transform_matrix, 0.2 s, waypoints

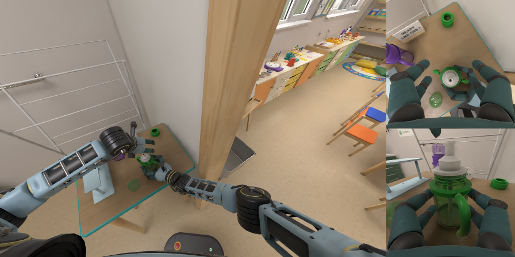R 439 262 48, 44 88 -14, 89 -45 0, 55, tips 19 -36 131, 19 36 131, -19 36 131, -19 -36 131. L 458 269 169, 48 5 -87, 10 -99 0, 76, tips 19 47 131, 19 -46 131, -19 -46 131, -19 46 131. Base. Camera 132 9 680, 67 5 -74, 8 -100 0
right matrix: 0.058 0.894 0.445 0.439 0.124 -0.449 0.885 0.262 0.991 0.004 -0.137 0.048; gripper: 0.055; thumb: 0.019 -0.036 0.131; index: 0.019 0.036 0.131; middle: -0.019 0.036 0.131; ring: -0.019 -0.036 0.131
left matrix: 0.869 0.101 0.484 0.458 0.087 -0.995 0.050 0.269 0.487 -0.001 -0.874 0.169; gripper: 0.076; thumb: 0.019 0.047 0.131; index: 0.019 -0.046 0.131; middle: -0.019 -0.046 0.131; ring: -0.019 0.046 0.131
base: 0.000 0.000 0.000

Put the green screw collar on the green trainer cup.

right gripper: 0.040; thumb: 0.019 -0.024 0.129; index: 0.019 0.016 0.127; middle: -0.019 0.016 0.127; ring: -0.019 -0.016 0.127
left matrix: 0.852 0.145 0.503 0.487 0.120 -0.989 0.081 0.273 0.510 -0.008 -0.860 0.185; gripper: 0.077; index: 0.019 -0.047 0.131; middle: -0.019 -0.047 0.131; ring: -0.019 0.047 0.131
